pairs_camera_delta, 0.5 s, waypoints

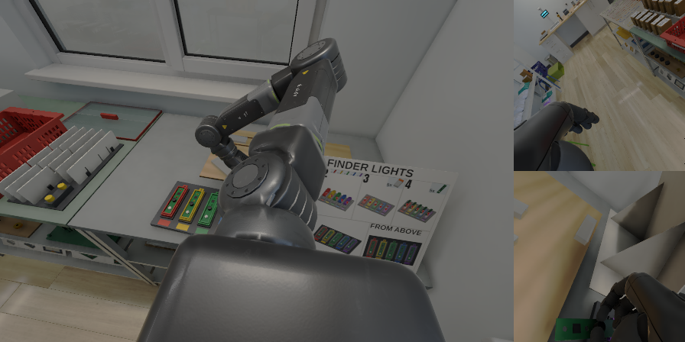R -31 38 690, -4 67 74, 95 26 -17, 2, tips 18 34 107, 19 57 109, 7 45 64, -10 42 57, -21 42 52. L -525 144 -56, -4 68 73, 99 14 -7, 96, tips 15 12 123, 21 -106 124, 4 -106 125, -13 -107 122, -28 -104 102. Base. Head -81 47. Camera 601, 4 -68 -74

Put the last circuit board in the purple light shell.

R: position x=+1 y=+89 z=-65 rotation rx=-1.8 ry=+15.6 rz=+16.9 grip=-2 thumb thumb_x=+0 thumb_y=+5 thumb_z=-2 index index_x=+1 index_y=-6 index_z=-3 middle middle_x=+0 middle_y=+0 middle_z=+0 ring ring_x=+0 ring_y=+0 ring_z=+0 little little_x=+0 little_y=+0 little_z=+0 | L: position x=+0 y=+0 z=+0 | base forward=+0 left=+0 turn_left=+0.0
